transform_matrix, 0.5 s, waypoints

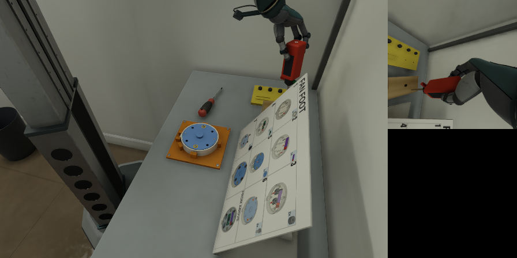R 643 -130 273, 17 -45 -88, 93 36 0, 38, tips 15 19 125, 23 71 125, 6 73 125. Base. Camera 248 -704 632, 11 69 -71, 98 -21 -5
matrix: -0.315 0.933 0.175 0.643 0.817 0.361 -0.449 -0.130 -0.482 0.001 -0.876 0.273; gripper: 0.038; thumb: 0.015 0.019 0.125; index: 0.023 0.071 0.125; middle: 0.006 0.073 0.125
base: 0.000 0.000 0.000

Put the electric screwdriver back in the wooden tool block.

matrix: -0.314 0.932 0.179 0.643 0.817 0.361 -0.450 -0.130 -0.484 0.005 -0.875 0.274; gripper: 0.022; thumb: 0.013 0.033 0.122; index: 0.023 0.063 0.123; middle: 0.006 0.066 0.123
